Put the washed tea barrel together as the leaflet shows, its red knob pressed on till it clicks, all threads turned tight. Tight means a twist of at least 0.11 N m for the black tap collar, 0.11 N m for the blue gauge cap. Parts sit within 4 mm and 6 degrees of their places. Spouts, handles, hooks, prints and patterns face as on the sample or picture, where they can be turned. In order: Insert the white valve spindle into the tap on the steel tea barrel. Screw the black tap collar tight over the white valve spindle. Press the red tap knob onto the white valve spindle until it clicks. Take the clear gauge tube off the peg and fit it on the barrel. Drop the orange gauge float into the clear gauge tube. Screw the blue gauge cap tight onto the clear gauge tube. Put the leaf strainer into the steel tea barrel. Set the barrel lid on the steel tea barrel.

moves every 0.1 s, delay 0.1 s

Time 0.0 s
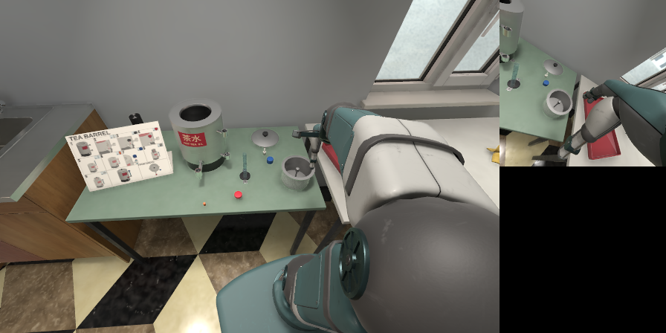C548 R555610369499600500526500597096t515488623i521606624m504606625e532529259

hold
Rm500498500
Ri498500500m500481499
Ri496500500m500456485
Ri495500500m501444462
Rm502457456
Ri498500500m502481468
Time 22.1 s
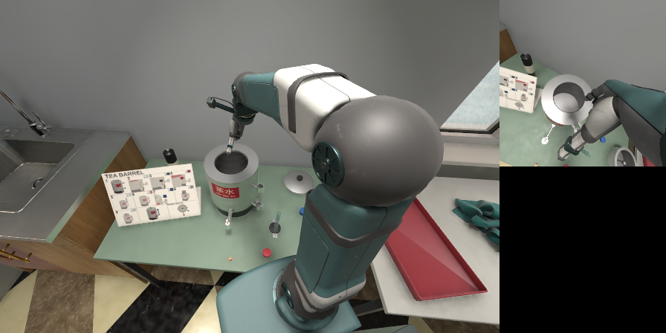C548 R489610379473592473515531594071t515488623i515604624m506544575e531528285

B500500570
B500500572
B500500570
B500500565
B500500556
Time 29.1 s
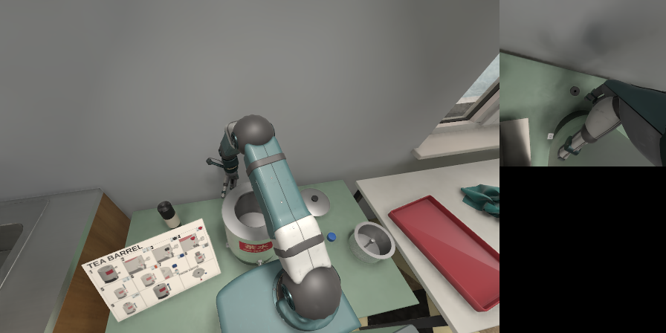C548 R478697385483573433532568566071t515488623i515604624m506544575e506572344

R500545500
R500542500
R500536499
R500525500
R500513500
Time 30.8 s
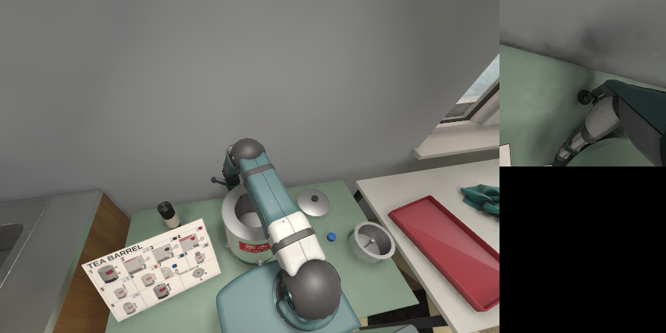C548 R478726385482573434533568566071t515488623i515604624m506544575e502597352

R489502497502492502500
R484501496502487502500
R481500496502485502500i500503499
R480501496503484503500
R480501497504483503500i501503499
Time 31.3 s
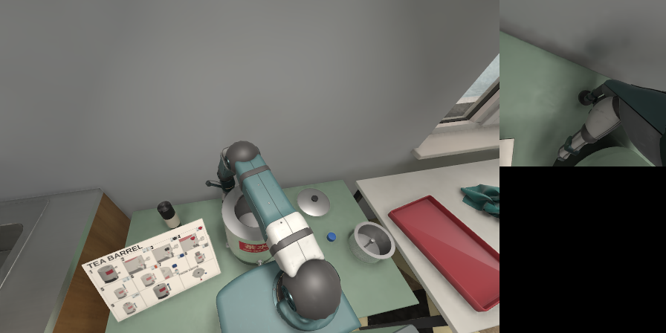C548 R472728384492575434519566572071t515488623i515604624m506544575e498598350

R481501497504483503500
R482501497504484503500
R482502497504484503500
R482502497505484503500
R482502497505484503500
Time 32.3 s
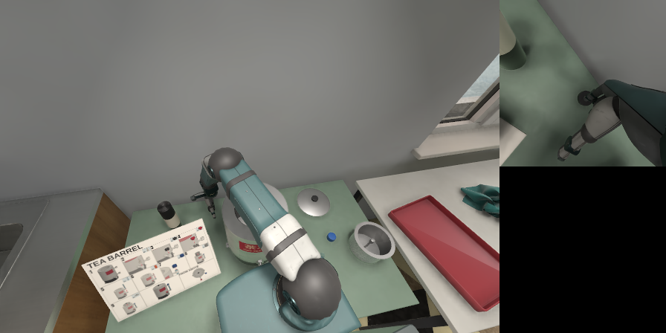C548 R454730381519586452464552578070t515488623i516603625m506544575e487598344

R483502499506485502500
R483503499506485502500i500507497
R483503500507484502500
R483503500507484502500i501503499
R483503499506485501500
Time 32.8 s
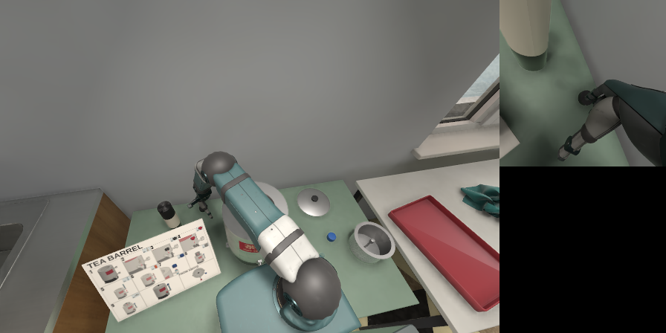C548 R445731382527591469441541570072t515488623i515606624m506544575e483599341

R485503500506487501500
R489502500505490501500
R492500499503494501500
R496493499i501501500
R499485500500499500500i501500500
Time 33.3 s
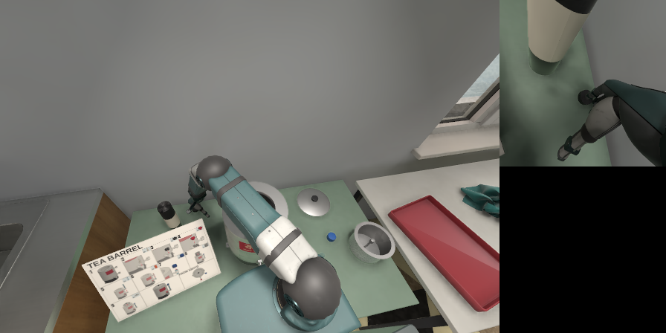C548 R439732382530594485426533559073t515488623i516609623m506544575e480600339

R500485500i500497501
R500490500i499497501
R500496500
R500498501
hold
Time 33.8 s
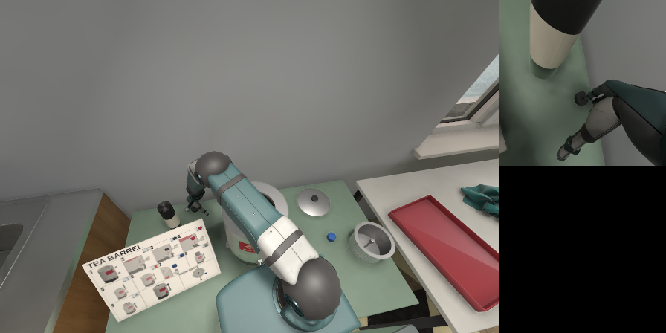C548 R438726382530594485426533558072t515488623i516606623m506544575e480596338

hold
hold
R496501504504498502500t500512502i500483502
R492502509507496505500
R490503511510495506500t500512501i500485501
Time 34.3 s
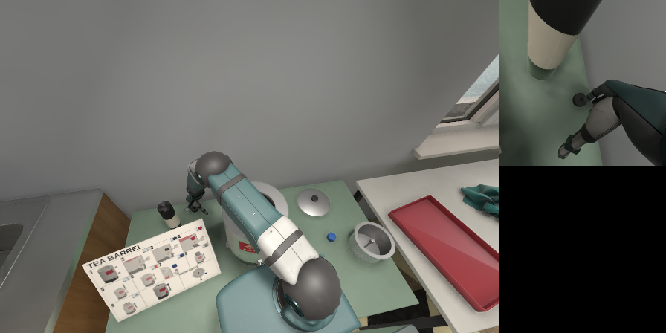C548 R437727384528595489424529558062t515493624i515597625m506544575e480596338

R489503513512494507500t500510500i500489500
R489504513512494507500t500509500i500496500
R489505513512494506500t500510500i500496500
R489506512512495506500t500499500i500499500
R490507510510496505500t500501500i500494500m501500499
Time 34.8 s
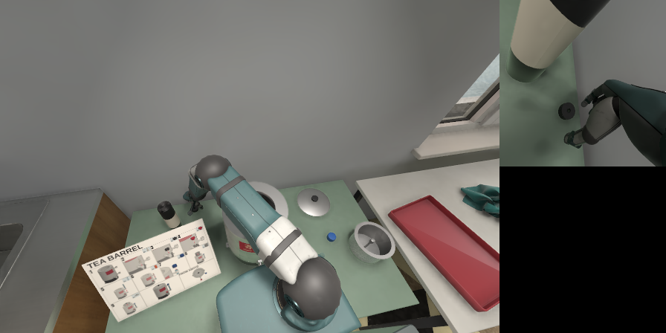C548 R431728391518598510416510554041t515508625i515584626m506544575e480599338

R494507507507497503500t500502500i500497500m501500500
R498506503t500502500
R500504500501500501500
Rt500502500
hold
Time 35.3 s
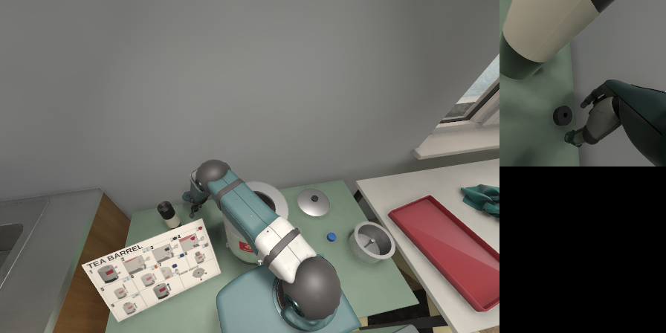C548 R428732394512597521414500551038t515509625i515580626m507544574e479604338

R500500500
Rt500499500i500499500
Rt500504499i500494499m500500499
Rt500502500i500500499m499500500
Rt500504500i500497500m500500499
R500501499t499500500i500504501m499500500
R498505497500499500500t500500499
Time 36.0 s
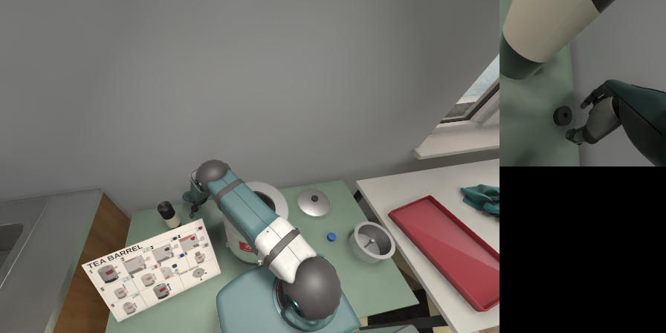C548 R428732394512597521414500551032t515514625i515578625m506544574e479604338

R496510494t500499500i500503500m500500501
R497512493500499500500
R498512495500499500500
R499512497
R499510499
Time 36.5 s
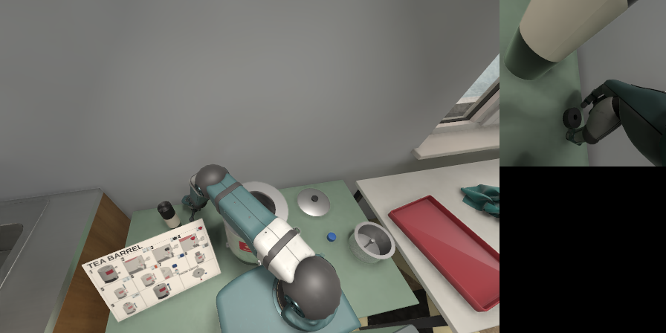C548 R427737392512597521413500549034t515513625i515581625m506544575e478608338

R499505500
hold
R500500500
Rt500505500i500495500
hold
Rt500505500i500495500
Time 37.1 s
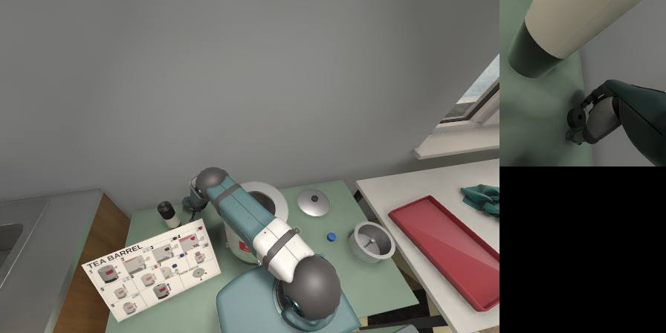C548 R427739391512597521413500549031t515515625i515579626m506544575e478611338

Rt500505500i500495500
Rt500504500i500495500
Rt500505500i500495500
Rt500505500i500495500
Rt500501500i500499500
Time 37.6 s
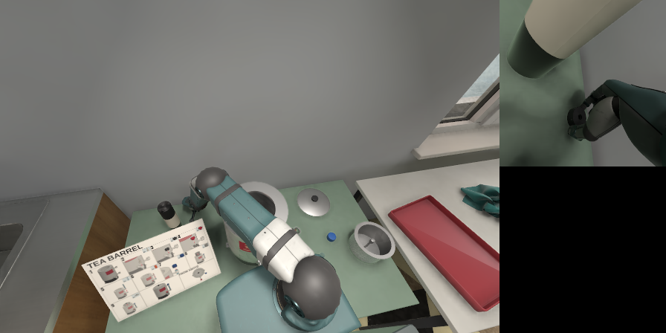C548 R427739391512597521413500549022t515521625i515572626m506544575e478611338

Rt500505499i500494499m500500499
Rt501510497i501489497m500500497
Rt501514497i502486497
Rm500500497
Rt500514497i501486497m500500497
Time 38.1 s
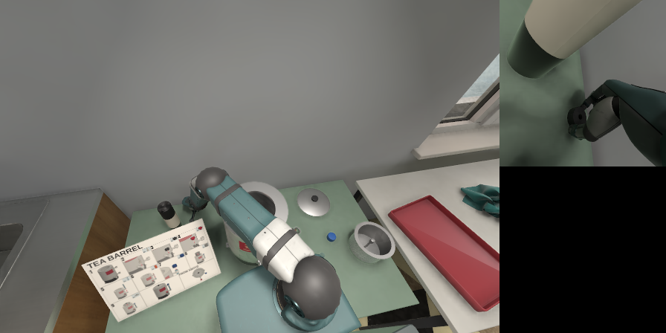C548 R427739391512597521413500549020t515522624i515570625m506544572e478611338

Rm500500497
Rt501514497m500500497
hold
Ri502486497m500500497
R500495500
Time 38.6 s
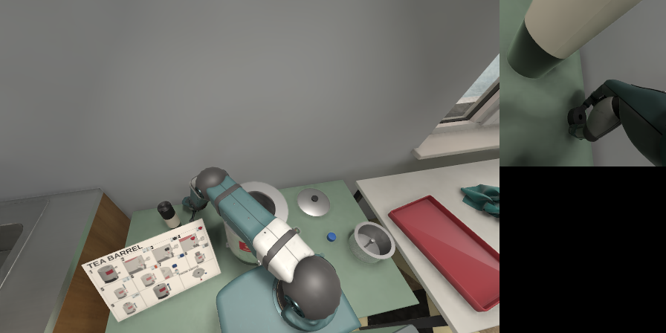C548 R427739391512597521413500549019t515523624i515570625m506544568e478611338

R500485500m500500497
R501474500
R501465500m500500497
R500458500
R500454500
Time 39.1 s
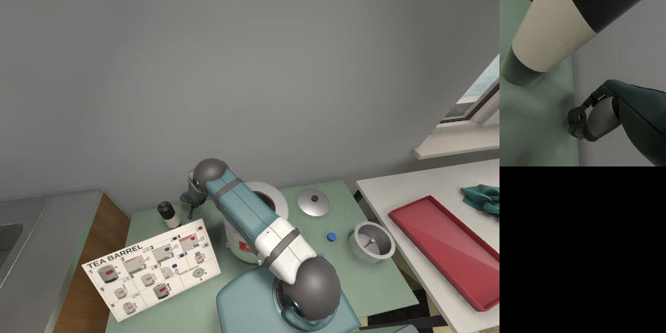C548 R427727391511597521413500549019t515523624i515570625m506544564e478601337

R500452500
R500451501
R500451501
R500451500
R501451500
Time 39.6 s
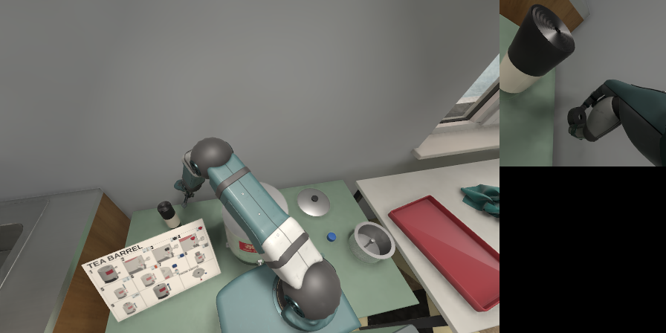C548 R427703392511597521413499549019t515523624i515570625m506544563e482580333

R501451500
R500451501
R500452500
R500452500
R500453500
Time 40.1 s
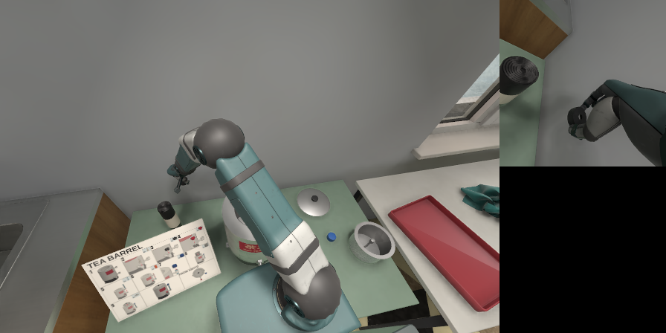C548 R427675391511597521413500549019t515523624i515570625m506544563e489562325

R500459501
R500470501
R500482501
R500492500
hold
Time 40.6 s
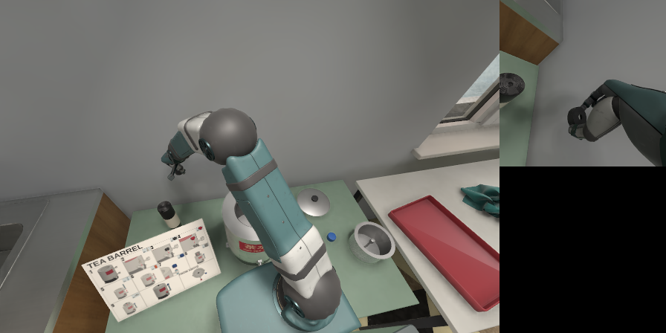C548 R427658392512597521413500549019t515523624i515570625m506544563e495552319

hold
hold
B498500500
Rt500514497m500501500 B490500500
B479500500
B468500500
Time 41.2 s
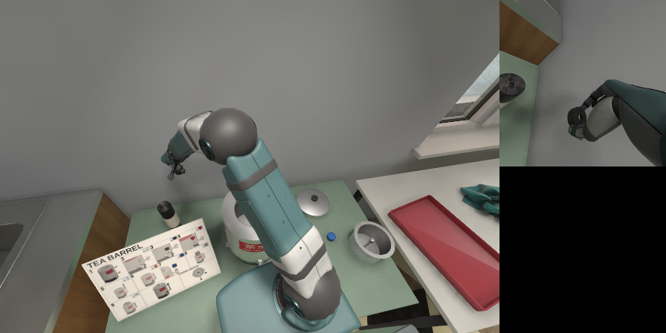C548 R427658391512597520413500549019t515523624i515570625m506544563e495552318

B459500501
B450500501
B444500501
B438500501
B434500501
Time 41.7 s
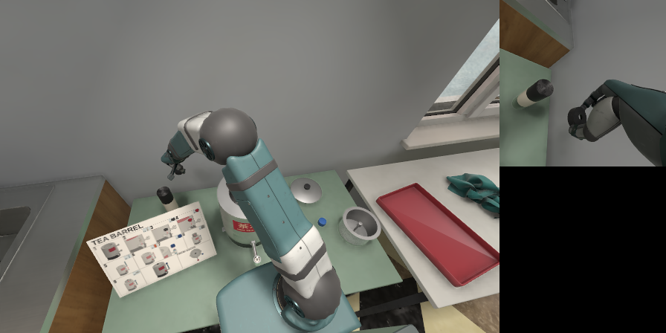C548 R427658391512597520413500549020t515523624i515570625m506545563e495552318

B432500500
B433500500
B435500500
B439500500
B444500500
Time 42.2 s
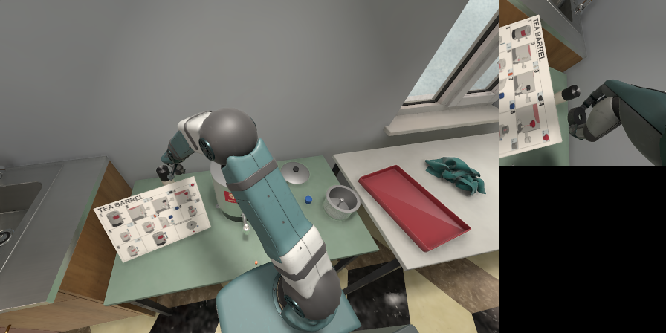C548 R427658391512597521413500549020t515523624i515570625m506545563e495552319

B451500500
B459500500
B469500500
B480500500
B491500500
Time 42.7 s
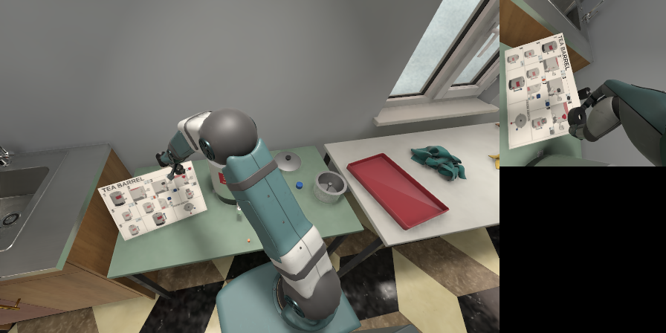C548 R427658392511597521413500549020t515523624i515570625m506545563e495552320

hold
hold
hold
hold
hold
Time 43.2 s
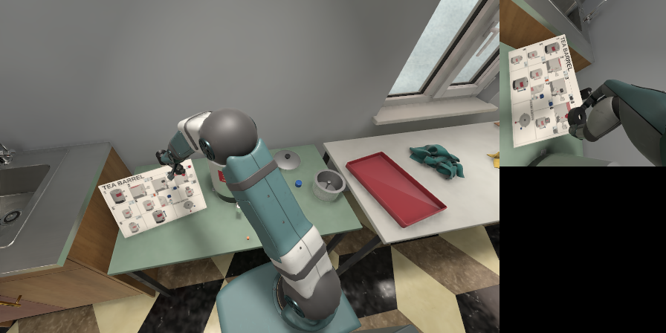C548 R427658391512597521413500549020t515523624i515570625m506545563e495552319

hold
R509505499500501500500
R519511496500502500500
R530517494500503500500
R537521493500504500500
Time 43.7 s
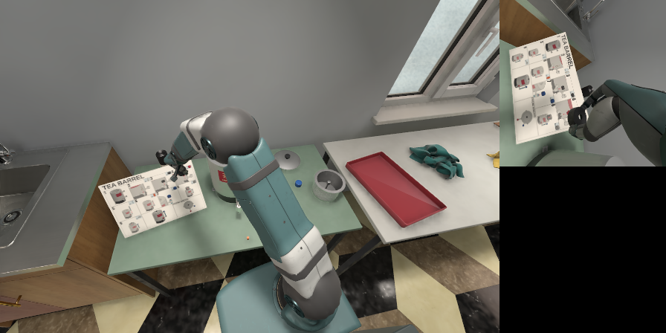C548 R431660391512597520414500551020t514523624i515570625m506545563e496551319

R542524492500505500500
R543525492500506500500
R543524492500506500500
R543524492500506500500
R543524493500506499500
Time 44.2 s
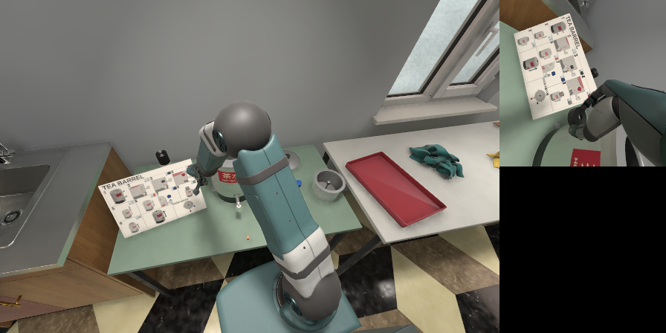C548 R452673386513597520419499559020t514523624i515570625m506545563e501550321

R543525493499507499500
R544525492499507500500
R544525492500507500500
R543524493500507500500
R541524494500508500500
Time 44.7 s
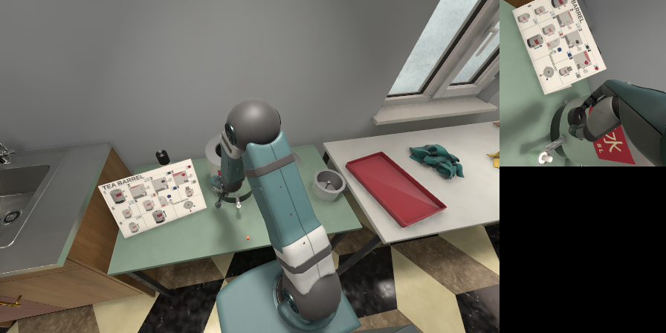C548 R475686382516597517427500568020t514523624i515570625m506545563e506552328

R533522495500506500500
R524520496500504499500
R513515498
R505509500500501500500
R502504500
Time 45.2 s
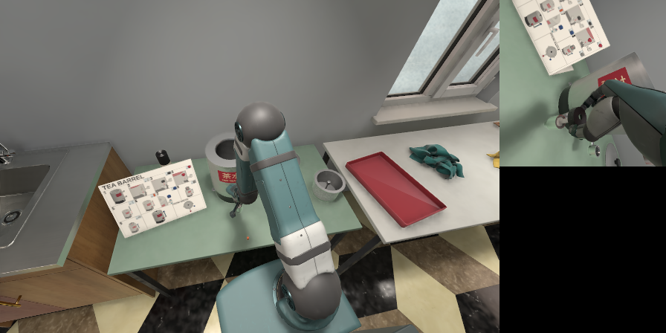C548 R489697379518597516434500575020t514523624i515570625m506545563e509559336

R501501500
hold
hold
hold
R500505500500501501500
R501510499
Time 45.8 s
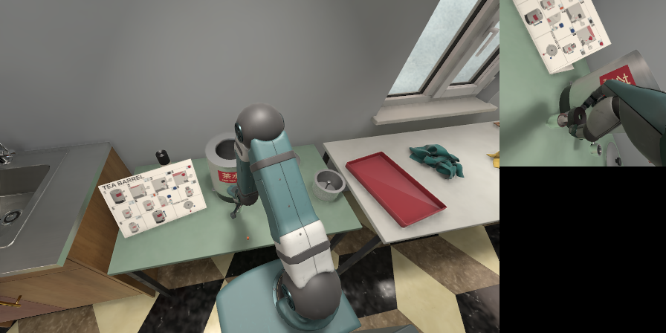C548 R490698379518597516434500575020t514523624i515570625m506545563e509560336

R501513499501501501500
R500513500
R500514500500500500500
R500514500
R500513500
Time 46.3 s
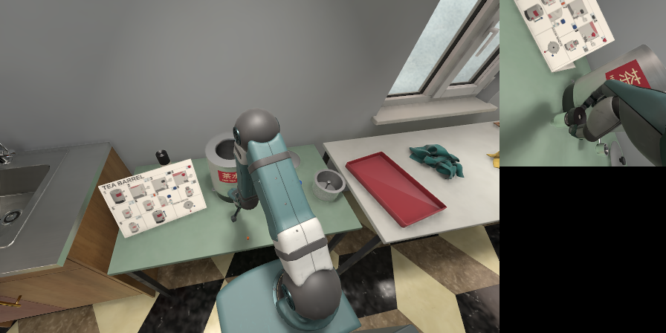C548 R490705379517597516435498576020t514523624i515570625m506545563e507566341

R500510500
R500505500
hold
hold
Rt502510498i502489497
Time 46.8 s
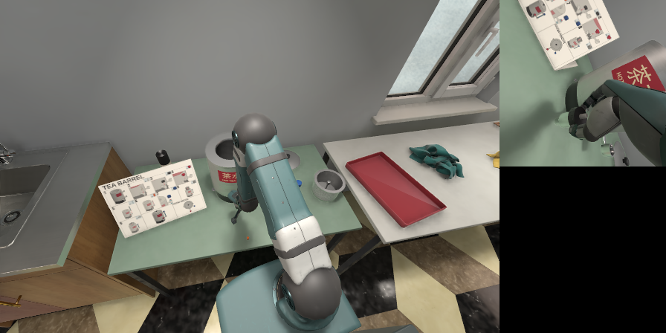C548 R490709379517597516435498576019t514523624i515570625m506545563e506570343

Rt501503499i501496499
Rt500499500i500501500
Rt500497500i500503500
Rt500496500i500504500
hold
Ri500502500m500500501
R500500500m500499505
R500500498m500500506
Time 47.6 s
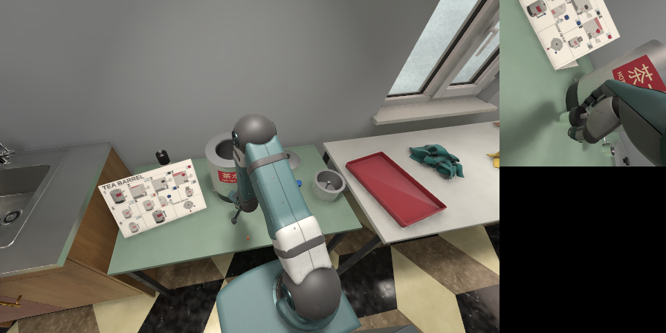C548 R490709379517597516435499576026t514518624i515575625m506545563e506570343

R497499489499498500500t501500500m500500506
R495498482499497499500m500500506
R498499491499499499500m500499505
R504500505499502500500
R510500513500504500500i501497500
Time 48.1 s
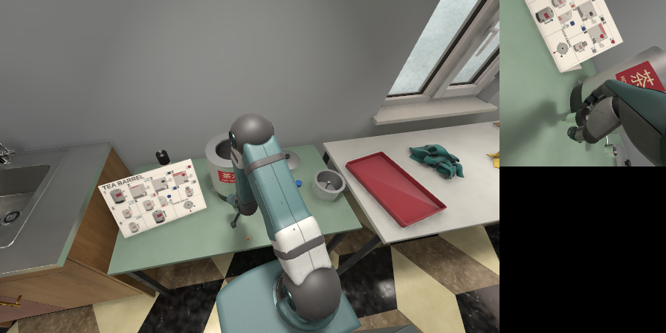C548 R489709374517597515433500574028t515518624i515578625m506544571e505569341

R514500512500504500500i500496500
R517500508500505500500
R516500506500504500500i500495500
R502500513i500494499
R487500519500498500500
